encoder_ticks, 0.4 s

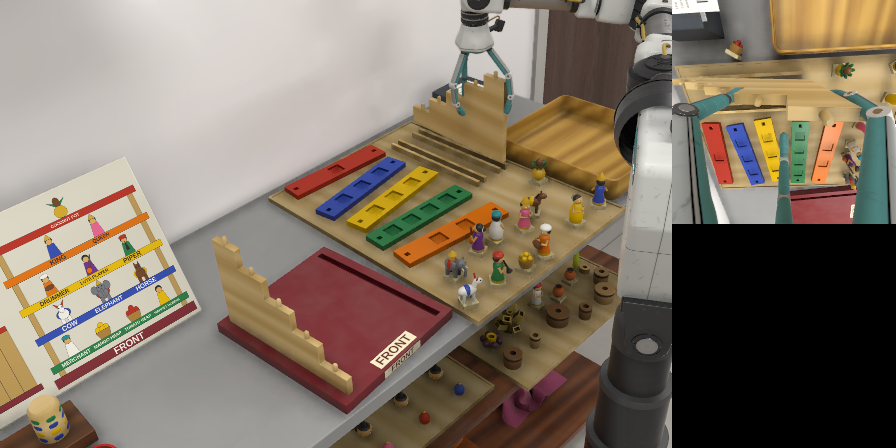R joints 88 93 -80 108 92 -97 -103, 398 -603 188, 0 -1 -100, -46 89 0, 111, tips 0 -73 199, 64 43 199, -32 18 199. Torso joints 460. Base. Camera 101 1021 1028, 31 -76 -57, -94 -32 -9
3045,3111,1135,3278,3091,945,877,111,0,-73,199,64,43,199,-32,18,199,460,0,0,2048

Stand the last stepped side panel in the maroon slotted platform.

3053,3067,1163,3314,3097,898,1155,96,-1,-52,200,44,13,200,-32,18,200,460,0,0,2048
